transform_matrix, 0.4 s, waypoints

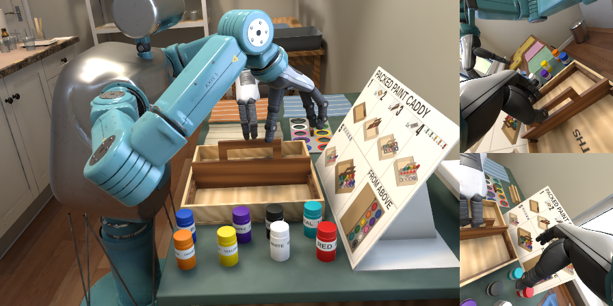R 499 -345 224, 0 0 -100, 85 53 0, 95, tips 15 -8 124, 21 102 125, 4 104 125. L 412 -186 160, 3 -7 -100, -7 99 -7, 30, tips 15 -24 124, 21 -69 125, 4 -70 125. Base. Camera 425 -1063 518, -6 90 -42, 100 4 -7
right matrix: -0.534 0.845 -0.002 0.499 0.845 0.534 -0.002 -0.345 0.000 -0.002 -1.000 0.224; gripper: 0.095; thumb: 0.015 -0.008 0.124; index: 0.021 0.102 0.125; middle: 0.004 0.104 0.125
left matrix: -0.997 -0.070 0.033 0.412 -0.072 0.995 -0.070 -0.186 -0.027 -0.072 -0.997 0.160; gripper: 0.030; thumb: 0.015 -0.024 0.124; index: 0.021 -0.069 0.125; middle: 0.004 -0.070 0.125
base: 0.000 0.000 0.000

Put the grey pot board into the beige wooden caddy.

right matrix: -0.457 0.889 -0.005 0.513 0.889 0.457 -0.003 -0.278 0.000 -0.005 -1.000 0.222; gripper: 0.086; thumb: 0.015 -0.002 0.125; index: 0.021 0.096 0.126; middle: 0.004 0.099 0.125
left matrix: -0.993 -0.114 0.032 0.415 -0.116 0.991 -0.068 -0.149 -0.024 -0.072 -0.997 0.204; gripper: 0.037; thumb: 0.015 -0.021 0.124; index: 0.021 -0.073 0.125; middle: 0.004 -0.073 0.125
